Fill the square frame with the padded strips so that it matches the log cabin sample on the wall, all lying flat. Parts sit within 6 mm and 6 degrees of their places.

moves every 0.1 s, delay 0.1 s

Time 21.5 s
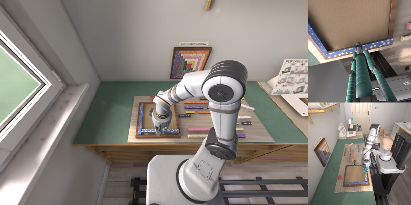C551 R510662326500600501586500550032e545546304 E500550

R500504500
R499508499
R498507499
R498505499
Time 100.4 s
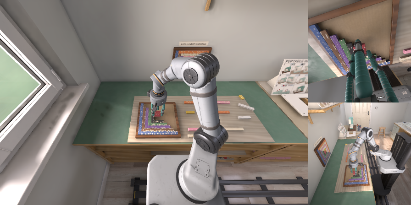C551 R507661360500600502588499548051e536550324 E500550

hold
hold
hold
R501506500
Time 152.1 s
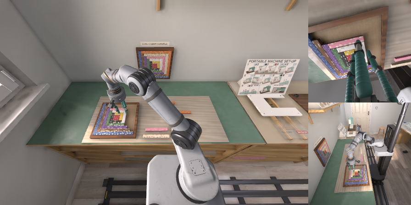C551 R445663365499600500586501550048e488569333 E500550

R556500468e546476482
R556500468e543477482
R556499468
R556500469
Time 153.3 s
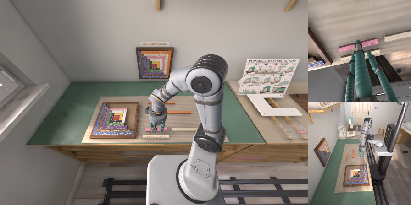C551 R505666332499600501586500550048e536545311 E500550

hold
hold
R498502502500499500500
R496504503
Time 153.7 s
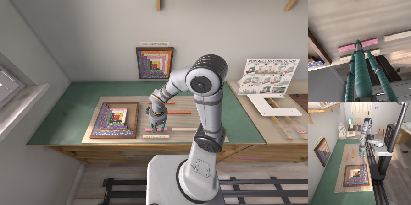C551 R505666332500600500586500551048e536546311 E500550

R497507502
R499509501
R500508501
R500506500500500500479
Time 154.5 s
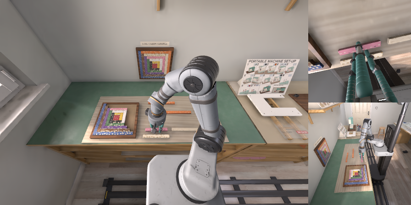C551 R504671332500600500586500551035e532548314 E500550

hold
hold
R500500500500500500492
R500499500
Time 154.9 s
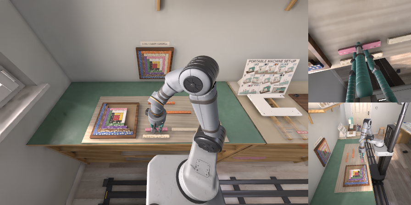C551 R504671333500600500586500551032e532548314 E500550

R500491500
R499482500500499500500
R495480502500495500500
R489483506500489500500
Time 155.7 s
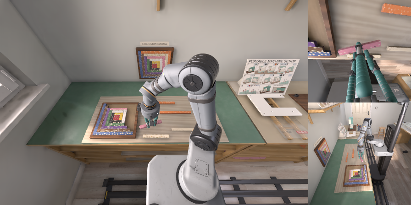C551 R493660338500600500562500579032e531546313 E500550

R454500525500460501500
R454500525501460501500
R454501525501460501500
R456502524501461501500
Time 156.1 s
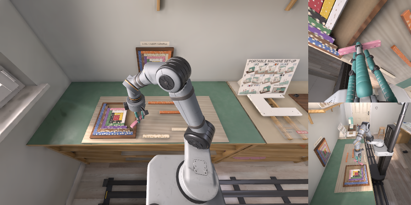C551 R473660349501600499507501600032e516552321 E500550

R458503522501463502500
R464504519501469502500
R474504514501478501500
R485504509501486501500
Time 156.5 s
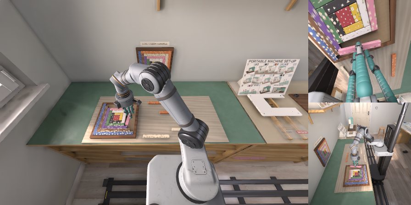C551 R457661358501600500458501591032e501560328 E500550

R493503504501493501500
hold
hold
hold
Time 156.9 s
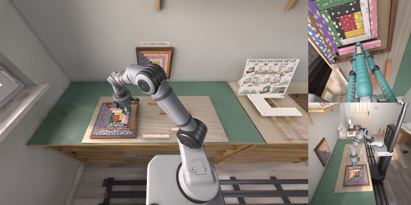C551 R453662360500600501450500586032e498563329 E500550

R500505501
R500510502
R499512501
R499509499501500500500
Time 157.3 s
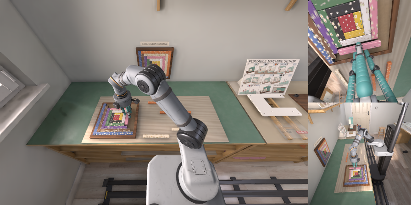C551 R453664360500600500450500586032e497564330 E500550

R497505497
R496502495
hold
hold
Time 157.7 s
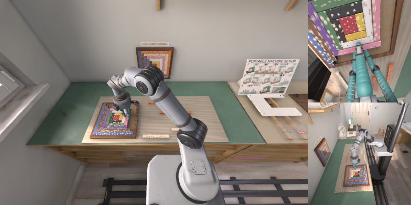C551 R452667359500600502450499587032e496565329 E500550

hold
R499500499499500500513
hold
hold
hold
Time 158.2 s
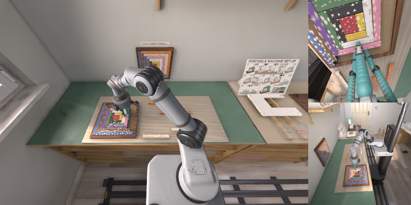C551 R452667358500600501450499587036e496565329 E500550

hold
hold
R501497501
R501490501
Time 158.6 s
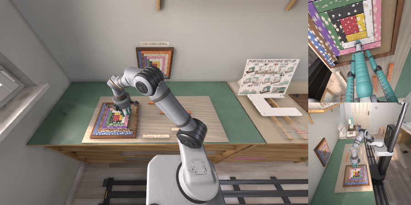C551 R452667358500600501450500587045e496565329 E500550

R500486500499500500500
R500487500
R500492500
hold
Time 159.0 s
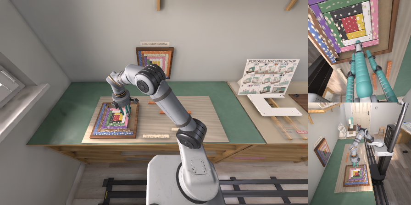C551 R452662359500600500450500587045e497563329 E500550

hold
hold
B500505500
B500518500
B500533500
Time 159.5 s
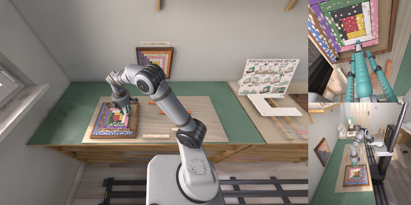C551 R452661358500600500450500587045e496562329 E500550

B500543500
B500543500
B500532500
B500515500
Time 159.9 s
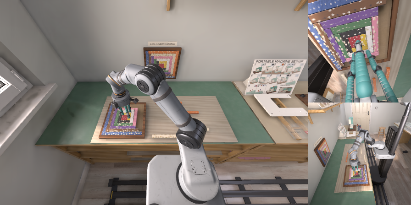C551 R452661358500600500450500587045e498562329 E500550

hold
hold
hold
hold
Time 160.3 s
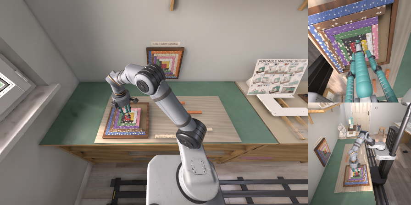C551 R452661359500600500450500587045e497562329 E500550

R499500500
hold
hold
hold
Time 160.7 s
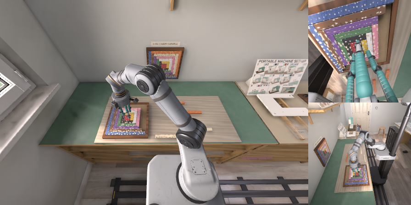C551 R452661359500600500450500587045e497562329 E500550

R506500497500504500503
R514500493500510500500
R527500486500518500500
R539500479500525500500
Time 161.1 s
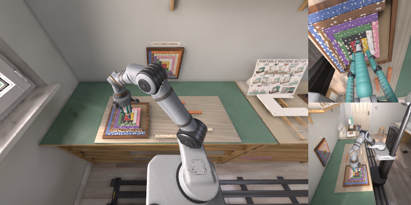C551 R455661357500600500456500590045e500561328 E500550

R548499474500531500500
R553499472500533499500
R555500472499533499500
R555500471499534499500
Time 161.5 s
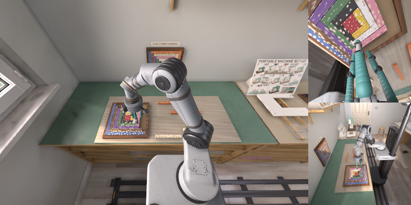C551 R474661347499600501497499600048e515552321 E500550

R555500471499534499500
R556500471499534499500
R555502471499534499500
R555504471499533499500e541493479
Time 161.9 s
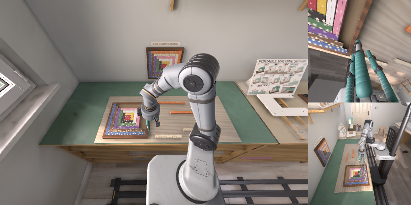C551 R498661334499600501546499589048e534545311 E500550

R550507474499530499500e538498481
R544508477499527499500e530501482
R530509483499519499500e518504487
R518509489499512499500e508503493
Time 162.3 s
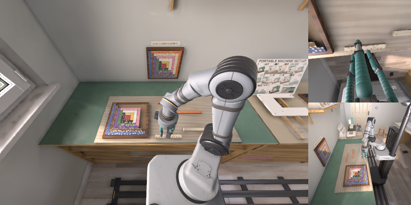C551 R517663324499600501578500563048e550542302 E500550

R508505495e503503497
R502502499499501500500e501501500
hold
hold
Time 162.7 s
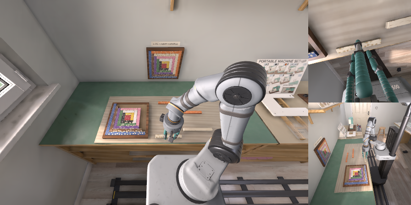C551 R524666320500600501586500550048e552544300 E500550

R499505501
R498511502
R498511502e492507504
R499507501500500500479e497506500
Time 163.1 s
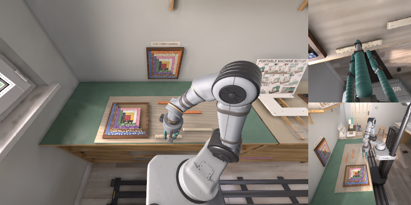C551 R524669320500600500586500551048e550545302 E500550

hold
R500501500
hold
hold
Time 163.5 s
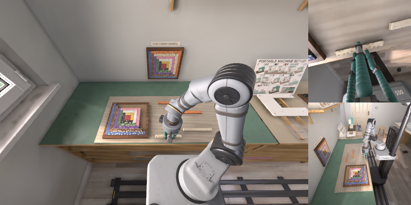C551 R524670321500600500586500551034e549546302 E500550

hold
hold
R500500500500500500492
R500499500
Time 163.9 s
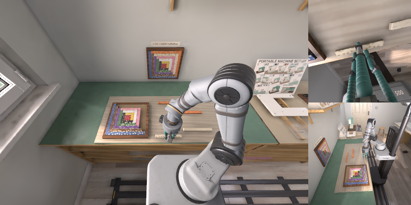C551 R524670321500600500586500551032e549546302 E500550

R500491500
R499482500
R495480503
R489483509
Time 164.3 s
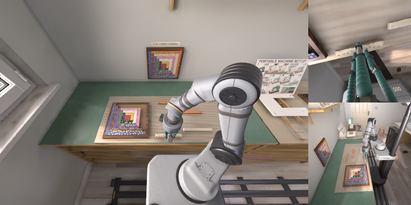C551 R524668321500600500586500551032e552545300 E500550

R477487519
R467490528
R460494534
R455497538
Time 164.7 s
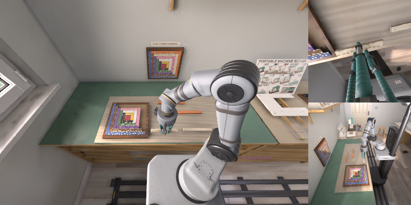C551 R515660328501600500586500551032e549545303 E500550

R454499539
R454500539
R454500539
R454500539502500501500
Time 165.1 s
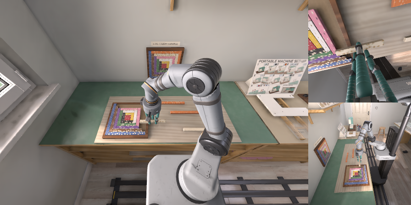C551 R495659345501600499586499550032e533551316 E500550

R453500539e465522525
R453501539
R454502539
R454502539
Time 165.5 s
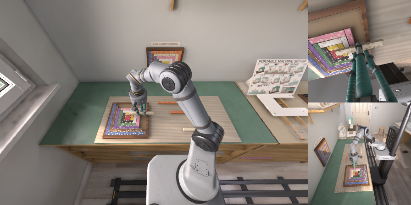C551 R475659361501600500586499550032e517560328 E500550

R457503536
R463504531
R474504522
R484504514
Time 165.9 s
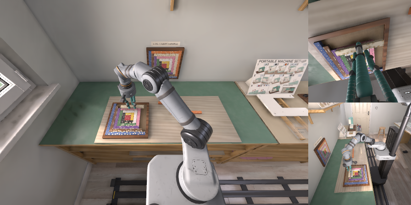C551 R458661376501600500587499550032e500572339 E500550

R493502507
R498500503501500501500
hold
hold
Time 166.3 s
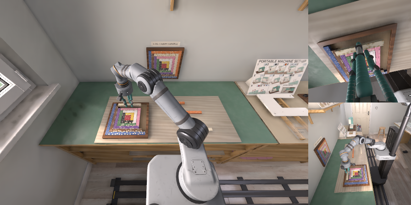C551 R453662380500600501587499550032e496575341 E500550

hold
hold
R501500500
hold
R501500500
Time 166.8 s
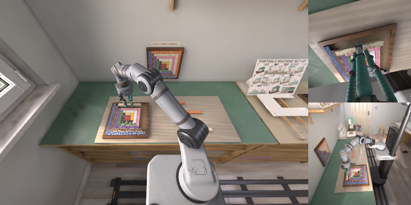C551 R453662380500600501587499550032e496575341 E500550

hold
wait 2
R501506499
R502512499
R501513499
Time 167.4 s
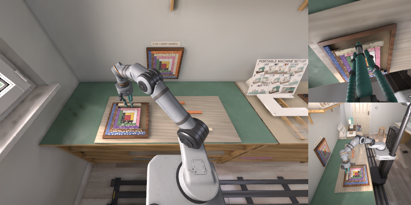C551 R454663380500600501587499550032e497575341 E500550

R498510499
R496505497
R495502496
R497501497
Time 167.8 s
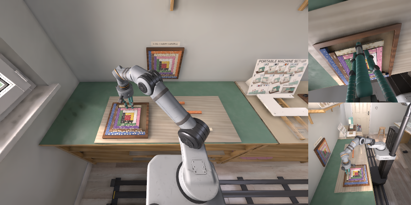C551 R453667380500600501587499550032e496577341 E500550

hold
hold
R500501499499500500513
hold
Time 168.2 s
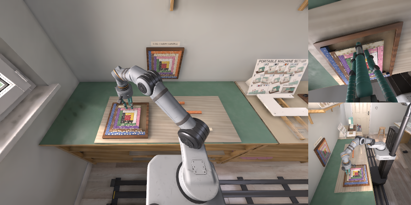C551 R452667379500600501587499550032e496577341 E500550

hold
hold
hold
hold
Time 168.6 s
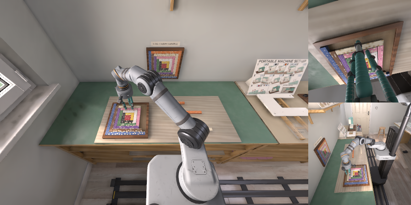C551 R452667379500600500587500550045e495577341 E500550

R500497500
R500491500
R503488500500500500503
R509492497
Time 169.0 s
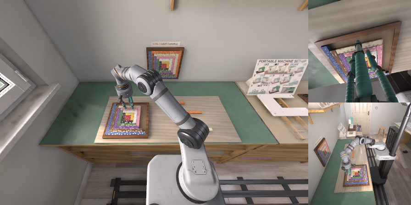C551 R453664379500600500587500550045e496576341 E500550

R521497493
R534498487
R546498483
R553499481
